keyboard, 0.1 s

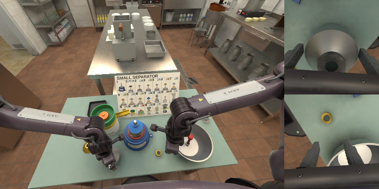R 130 584 175, 0 100 0, 24 0 97, 48. L -166 664 144, 0 100 0, 50 0 -86, 110. Base. Camera 717, 0 75 66, 100 0 0

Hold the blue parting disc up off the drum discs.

R> a11 r9 w6 e1 z3 L> r13
